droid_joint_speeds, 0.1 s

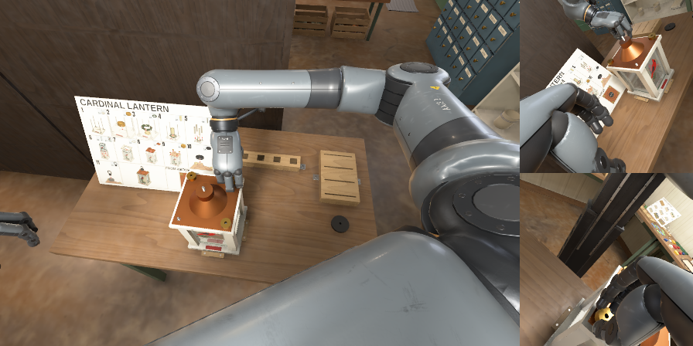R joints 59 49 -66 102 112 -91 -97, 432 -96 1064, -4 1 -100, -93 37 4, 14, tips 16 31 123, 25 60 124, 6 62 124, -13 40 63. L joints 94 124 -121 120 -47 46 104, 385 329 1168, -1 1 -100, -50 87 1, 45, tips 17 -16 123, 26 -77 125, 6 -77 125, -13 -40 66. Torso joints 853. Base. Head -23 57. Camera 115 -28 1594, 50 -21 -84, -39 -92 0

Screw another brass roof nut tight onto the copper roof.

[-0.35, 0.46, 0.22, 0.42, -0.05, 0.89, 1.09, 1.00, 0.000, 0.000, 0.000, 0.000, 0.000, 0.000, 0.000, 0.000, 0.000, 0.000, 0.000, -0.014, 0.00, -0.01, 0.00, 0.00, 0.00, 0.00, 0.00, 0.54, 0.000, 0.000, 0.000, 0.000, 0.000, 0.000, 0.000, 0.000, 0.000, 0.000, 0.000, 0.000, 0.000, 0.000, 0.000, 0.00, 0.00, 0.00]
